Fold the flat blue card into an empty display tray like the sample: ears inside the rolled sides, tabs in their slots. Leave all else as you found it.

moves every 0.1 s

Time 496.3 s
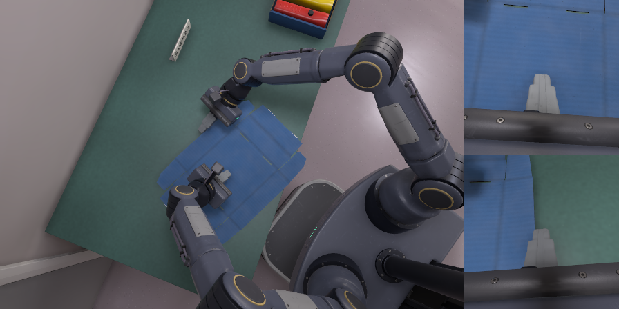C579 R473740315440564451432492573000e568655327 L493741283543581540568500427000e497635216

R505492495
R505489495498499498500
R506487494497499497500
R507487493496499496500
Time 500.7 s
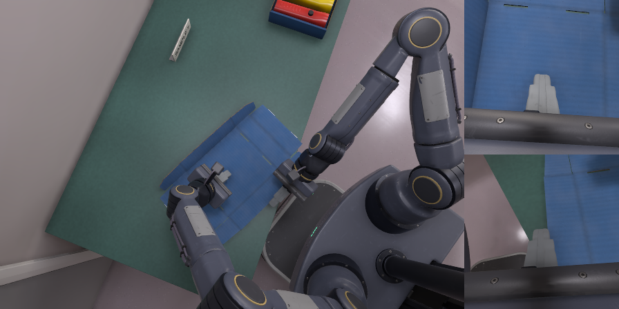C579 R524739261448564444431508572000e596661346 L493741283542581540568501427000e497635216

R496486503
R496486503
R500494499
R505505494
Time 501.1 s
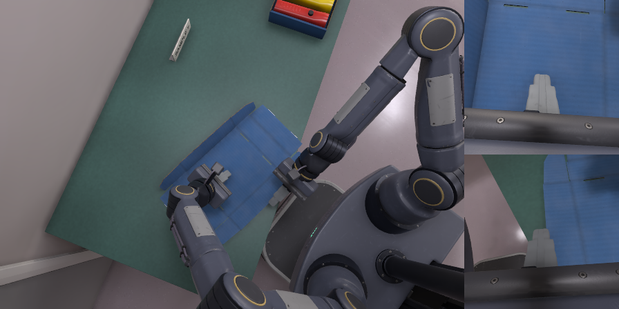C579 R524736261447564444432507573000e596651341 L493741283542581540568501427000e497635216

R506512494e503551527
R502513498
R498509502
R496503505
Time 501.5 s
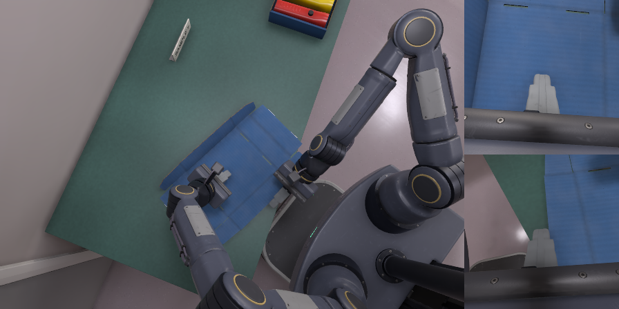C579 R524740260447564444432507573000e596666349 L493741283542581540568500427000e497635216

R496496504
R497491504
R496488505502501502500
R495487505503501503500
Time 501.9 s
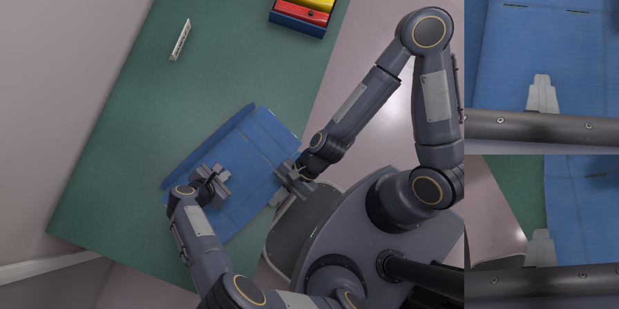C579 R524737261447564444431506573000e596659346 L493741283542581540568501427000e497635216

R494487507504501504500
R492487508504500504500
R489490511
R485491515
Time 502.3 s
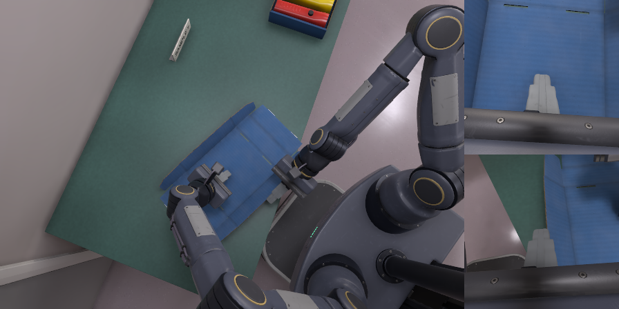C579 R522733263445563446431502572000e597650341 L493741283542581540568501427000e497635216

R480493521
R475496526
R477502524502502500500
R483502518
